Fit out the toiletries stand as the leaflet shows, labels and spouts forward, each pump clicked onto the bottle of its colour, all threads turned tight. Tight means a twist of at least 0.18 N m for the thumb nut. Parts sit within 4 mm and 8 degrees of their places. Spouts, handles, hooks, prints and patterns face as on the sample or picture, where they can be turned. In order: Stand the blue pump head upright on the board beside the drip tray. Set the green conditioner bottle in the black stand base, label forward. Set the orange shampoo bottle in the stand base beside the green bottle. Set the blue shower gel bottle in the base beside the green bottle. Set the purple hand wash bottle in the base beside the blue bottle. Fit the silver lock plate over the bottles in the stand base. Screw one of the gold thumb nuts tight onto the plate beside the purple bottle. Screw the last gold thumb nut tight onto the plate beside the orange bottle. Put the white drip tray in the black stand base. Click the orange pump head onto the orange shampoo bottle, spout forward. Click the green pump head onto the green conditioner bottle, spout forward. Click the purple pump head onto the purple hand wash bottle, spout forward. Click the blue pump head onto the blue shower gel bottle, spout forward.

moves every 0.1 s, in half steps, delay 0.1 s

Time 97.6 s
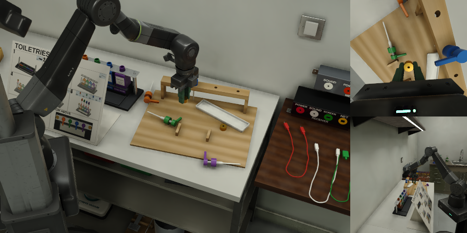C543 R507785589500600500552500586024e440667557

R414472559501430502500
R416472558501430502500
R416470558500430500500
R415470556500430500500
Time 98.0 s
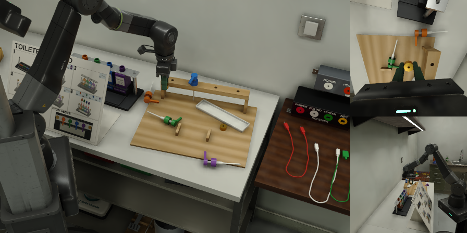C543 R489779602500600500501500600024e428661561

R415470556500430500500
R417472556501432502500
R429476549501434502500
R444484538500440500500
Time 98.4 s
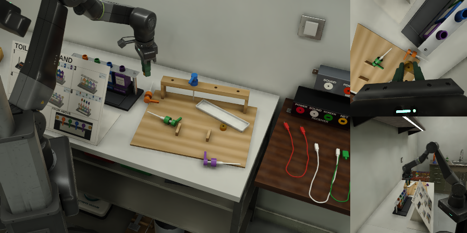C543 R471773614500600500451500587024e417658563

R455500530500460500500
R464516522500482500500
R481524511
R492522503
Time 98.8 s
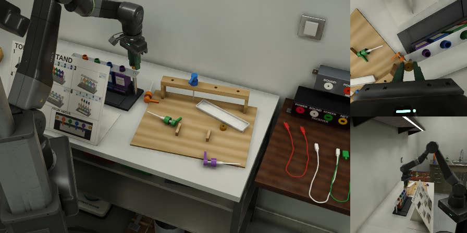C543 R462775621501600500430501572024e414659566

R497514499501500502500
R498506497
hold
hold
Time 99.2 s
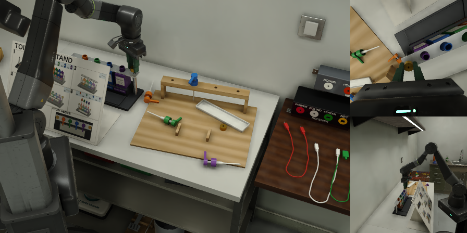C543 R462778621500600500430500572024e415660567

R499498498
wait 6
R499498496
hold
hold
hold
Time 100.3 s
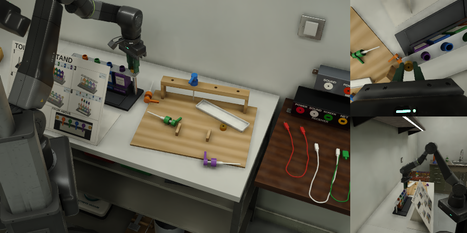C543 R462778621500600500430500572024e415660567

R499500496
R498502494
R499504496
R501506497
R499508498
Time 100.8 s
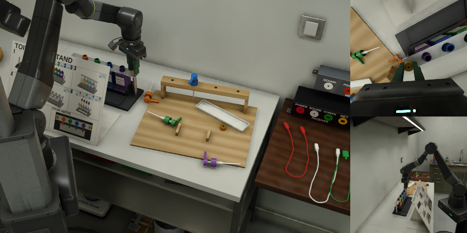C543 R462778620500600500430500572024e415660567

R499498498
hold
hold
hold
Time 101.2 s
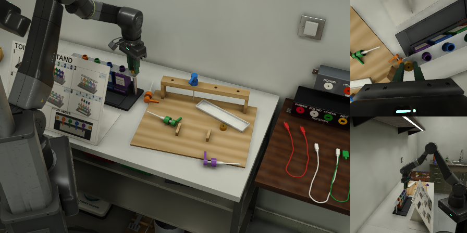C543 R462778620500600500430500572024e415660567

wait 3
R499504498
R497508499501500497500
R497512499
R499498498500500500500
hold
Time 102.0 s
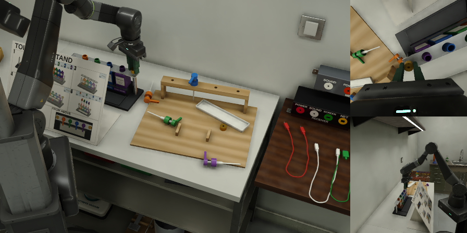C543 R462778620501600500430501572024e415660567

hold
hold
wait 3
R497502499
R497504499
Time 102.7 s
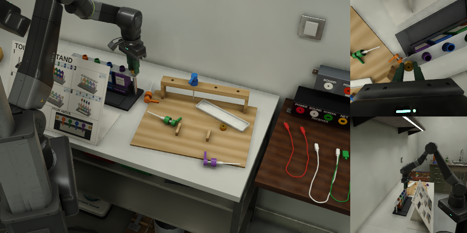C543 R462778620501600500430500572024e415660567

R499506498
hold
R497506499
hold
R499504498
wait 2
R498504497
hold
R495504496
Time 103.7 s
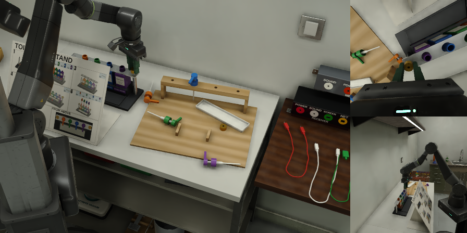C543 R462778620501600501430500572024e415660567

R494504499
hold
R497506499
R498506501
R500504500
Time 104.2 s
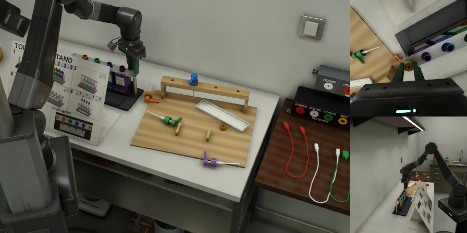C543 R462778620501600500430500572024e415660568

R503504501
hold
R499502496
hold
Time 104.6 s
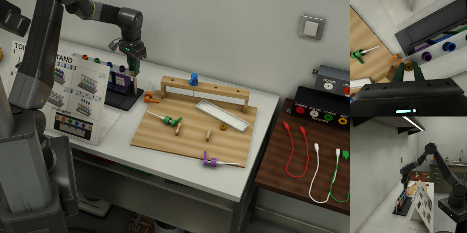C543 R462779621501600500430500572024e415660568

R498500497
R498504497
R498506497
R499504498
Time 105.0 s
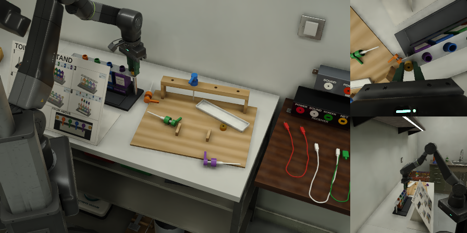C543 R462780621501600500430500572024e415660568

R499504498
R499506498
R499508498
hold
R498506497499500503500
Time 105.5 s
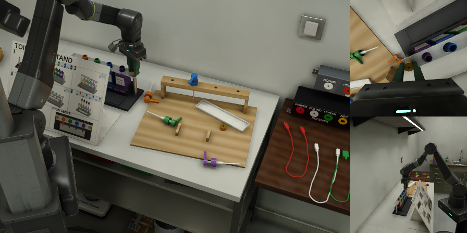C543 R462780621501600500430500572024e415661568

hold
hold
hold
R499498498500500500500
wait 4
R499498498500524500500
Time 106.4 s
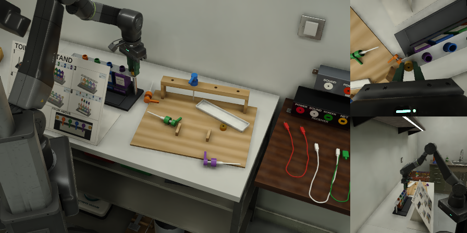C543 R462780621500600500430500572024e415661568

R499498498500554500500
R499498498500580500500
R499498498500598500500
R499498498500606500500
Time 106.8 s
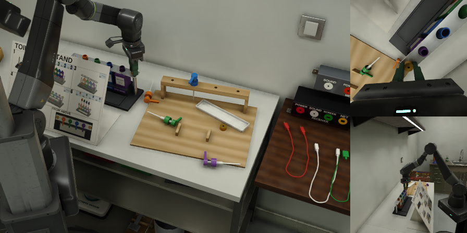C543 R462780621500600500479500598024e415661568

R499498498500608500500
R499498498500608500500
R498498497500608500500
R499498496500608500500
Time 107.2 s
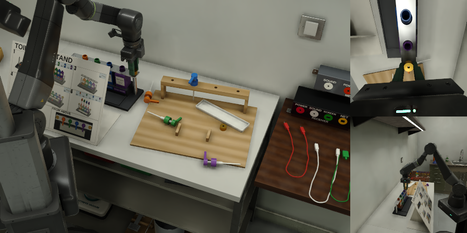C543 R462780621500600500556500583024e415661568

R499498496500608500500
R499498496500608500500
R498498497500610500500
R498498497500610500500
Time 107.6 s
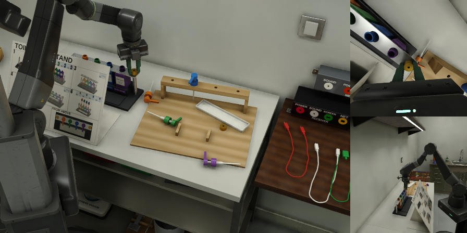C543 R462780621500600500599500516024e415661569

R498498497501608502500
R498498497501608502500
R497498495500608500500
R497498495500608500500
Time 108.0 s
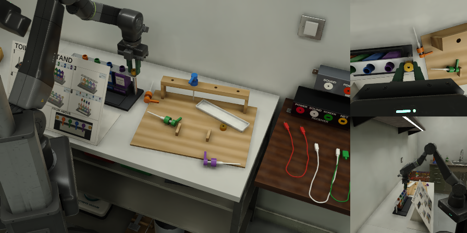C543 R462780621500600500580500440024e415661568

R497498495500608500500
R498498497500610500500
R498498497500610500500
R496498498500608500500
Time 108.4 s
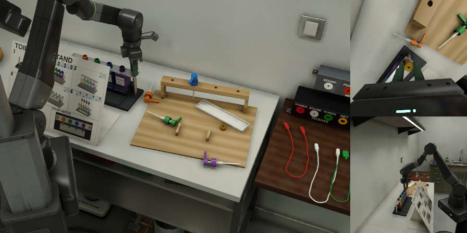C543 R463780621500600500511500401024e416661569

R496498498500608500500
R496498498500608500500
R496498498500608500500
R496498498500608500500
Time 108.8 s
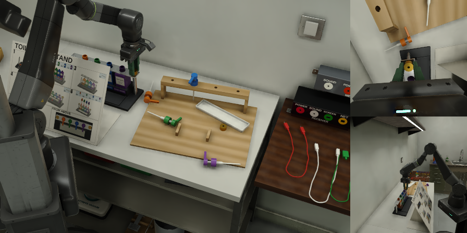C543 R462780621500600500435500424024e416661568

R496498498500610500500
R496498498500610500500
R497498499500604500500
R497498499500588500500
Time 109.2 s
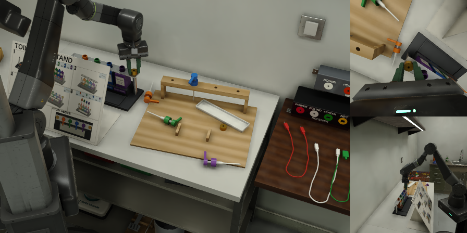C543 R462780621500600500400500494024e416661568

R497498499500566500500
R497498499500536500500
R497498499500512500500
hold
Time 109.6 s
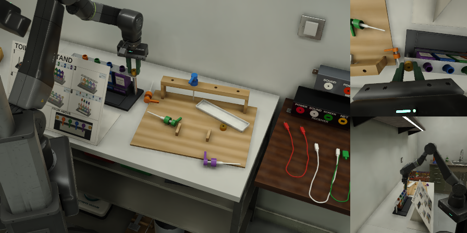C543 R462780621500600500403500525024e416661568

hold
R497498499500500500513
hold
hold
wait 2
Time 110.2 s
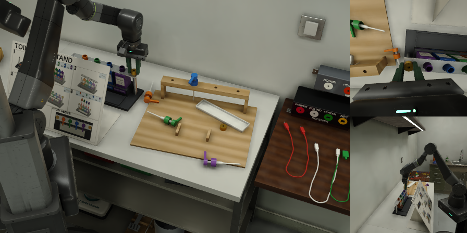C543 R462780621500600500403500526037e415661568

hold
R501500497502484499500
R501498497502460499500
R498498497500430500500
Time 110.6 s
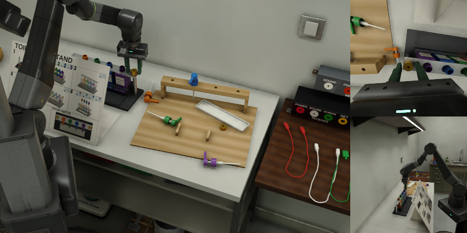C543 R462781621500600501401500512037e415661568

R498498497500402500500
R499498498500388500500
R499498498500384500500
R499498498500384500500
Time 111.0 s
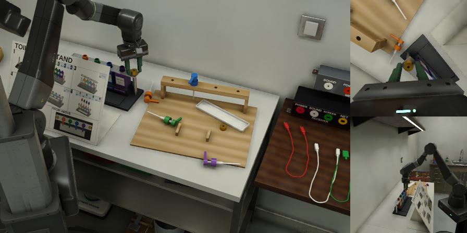C543 R462780621500600500422500438037e416661568

R498498497500382500500
R498498497500382500500
R499498498502382499500
R499498498502384499500
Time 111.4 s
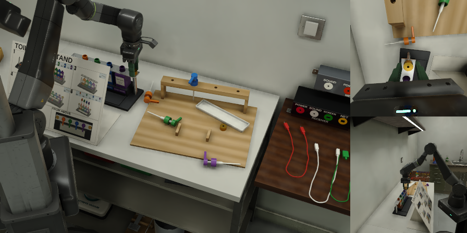C543 R462780621500600500498500400037e416661568

R499498498500384500500
R499498498499382498500
R499500498500382500500
R498498497500382500500
